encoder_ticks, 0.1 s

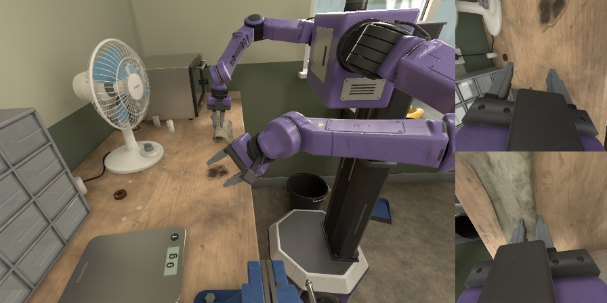R joints 100 20 62 96 -69 -73 -5, 501 -37 201, 12 2 -99, 98 17 12, 21. L joints 112 121 48 136 -110 -37 -78, 428 364 251, 73 -23 -64, -59 26 -77, 61. Torso joints 814. Base. Camera 340 810 592, 13 -84 -53, -99 -11 -5
3187,2280,2757,3138,1262,1218,1989,21,3318,3423,2591,3600,793,1621,1163,61,814,0,0,2048

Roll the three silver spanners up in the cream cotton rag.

3244,2313,2743,3239,1117,1267,2094,11,3149,3574,2616,3622,852,1878,792,61,815,0,0,2048
